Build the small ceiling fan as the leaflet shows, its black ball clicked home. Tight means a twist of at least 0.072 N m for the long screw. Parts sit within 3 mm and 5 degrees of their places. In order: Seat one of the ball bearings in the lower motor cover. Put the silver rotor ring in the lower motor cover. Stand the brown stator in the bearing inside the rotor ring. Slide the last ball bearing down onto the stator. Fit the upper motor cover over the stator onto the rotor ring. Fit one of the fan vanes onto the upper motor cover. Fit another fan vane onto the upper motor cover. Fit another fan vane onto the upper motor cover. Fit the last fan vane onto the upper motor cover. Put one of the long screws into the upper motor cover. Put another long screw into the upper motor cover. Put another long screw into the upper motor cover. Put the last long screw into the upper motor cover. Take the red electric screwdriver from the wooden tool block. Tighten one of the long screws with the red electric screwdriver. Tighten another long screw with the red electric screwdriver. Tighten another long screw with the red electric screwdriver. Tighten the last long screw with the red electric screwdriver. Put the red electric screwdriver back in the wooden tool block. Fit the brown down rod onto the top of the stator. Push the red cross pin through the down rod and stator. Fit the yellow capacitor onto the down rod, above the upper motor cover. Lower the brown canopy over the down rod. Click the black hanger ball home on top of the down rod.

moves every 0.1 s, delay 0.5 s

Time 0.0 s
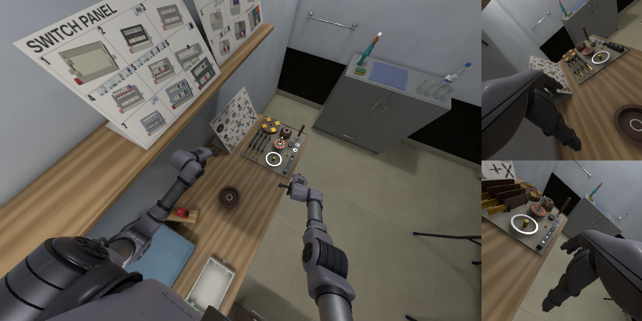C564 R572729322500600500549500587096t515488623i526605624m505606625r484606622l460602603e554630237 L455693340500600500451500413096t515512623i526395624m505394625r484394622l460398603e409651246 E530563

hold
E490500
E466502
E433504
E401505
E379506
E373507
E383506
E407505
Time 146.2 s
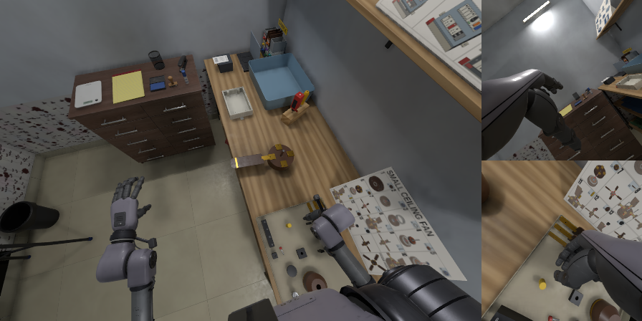C566 R579693263452587488583549525009t515536624i522560625m505559625r489540565l473538558e606630184 L413645281491571570509571430096t515512623i526395624m505394625r484394622l460398603e442643155 E482566

R520510491504501484500
R518515492504500485500
R512519494503500490500
R506519498
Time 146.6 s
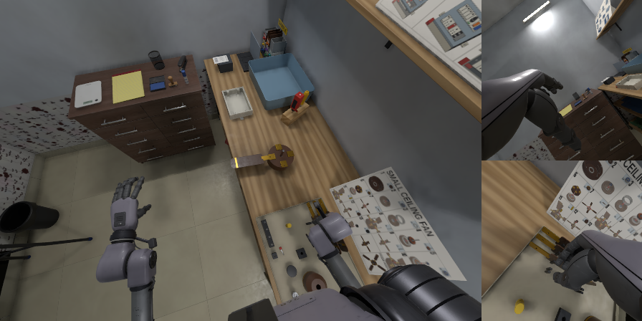C566 R590694259475597494593525527013t515533624i522561626m505561625r489540566l473538559e597630176 L413645281491571570509571430096t515512623i526395624m505394625r484394622l460398603e442643155 E482566

R502512500501500498500
R501504500
R500500500500500500500
R500500500
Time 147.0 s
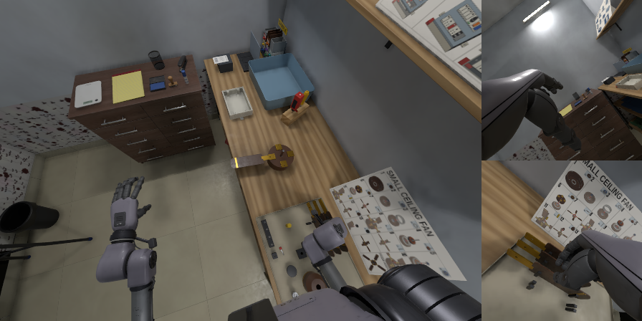C566 R599698255497600499596503528013t515533624i522561626m505561625r489540566l473538559e591629170 L413645281491571570509571430096t515512623i526395624m505394625r484394622l460398603e442643155 E482566

R500501500
R499508500
R500514500
R500517500
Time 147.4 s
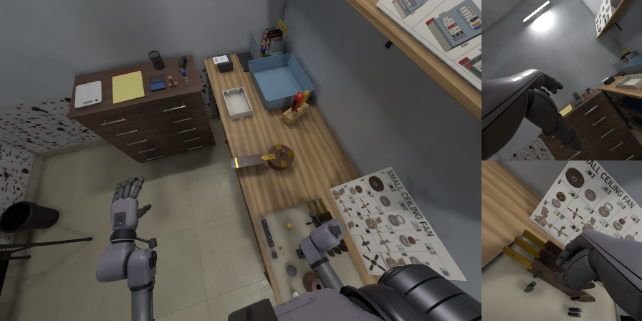C566 R600703255500600500596500528013t515533624i522561626m505561625r489540566l473538559e589630171 L413645281491571570509571430096t515512623i526395624m505394625r484394622l460398603e442644155 E482566

R500516500
R499510500
hold
Rm500503502
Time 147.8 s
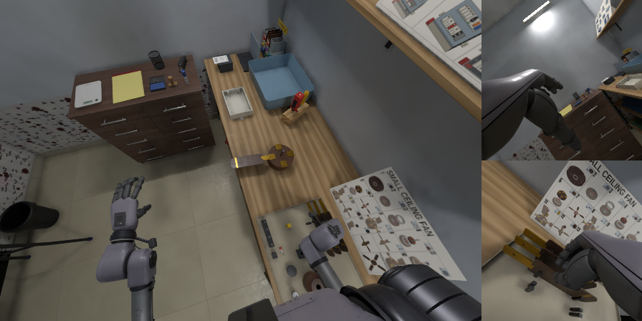C566 R600705255500600500596500527013t515533624i522561626m505561625r489540566l473538559e589631171 L413645281491571570509571430096t515512623i526395624m505394625r484394622l460398603e442643155 E482566

Rm500504502
Ri500498500m500502502
Rt500504501i499494500m500498501
Rm500496501
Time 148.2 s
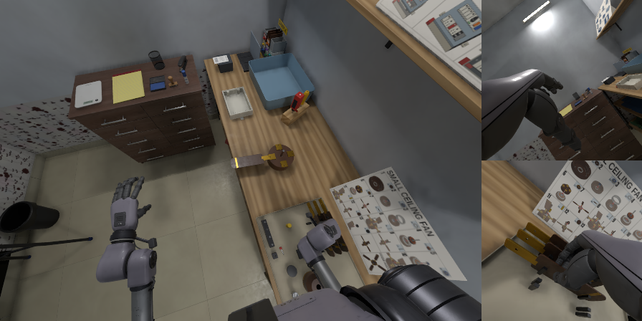C566 R599710255500600500596500527012t515533624i522561626m505558624r489540566l473538559e587632172 L413645281491571570509571430096t515512623i526395624m505394625r484394622l460398603e442644155 E482566

Rt500504500i499494500m500495500
Rt500506500i499494500m500494500
Rt500506500
Rt500505500i500498499m500499499
Rt502514494i499490496m500492495r500500498l500500499
Rt504528486i499483492m500485491r500500497l500500497
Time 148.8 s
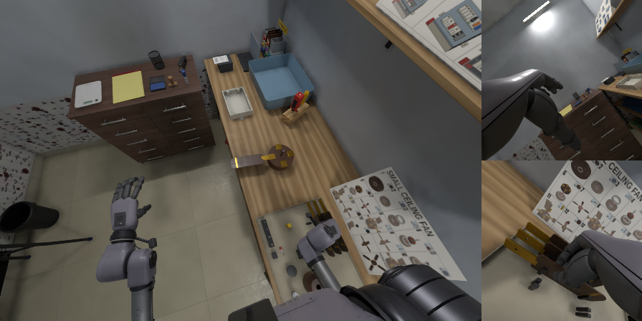C566 R599710255500600500596500527007t515535625i521556626m505557626r489540566l473538559e587632172 L413645281491571570509571430096t515512623i526395624m505394625r484394622l460398603e442643155 E482566

Rt506539477i498477489m500480488
R499500499i498479489m500482489r500500497
R499498499r500500497l500500498
R499489499t506537478l500500498
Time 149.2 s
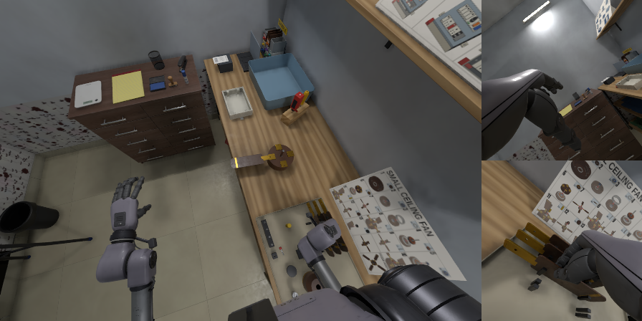C566 R600710255500600500596500528000t515538626i521553626m505554626r489540566l473538559e587632172 L413645281491571570509571430096t515512623i526395624m505394625r484394622l460398603e442643155 E482566

R499478500r500500497l500500498
R499469502499500501500l500500498
R498466505498501503500
R495475512496502508500r500501497l500501498
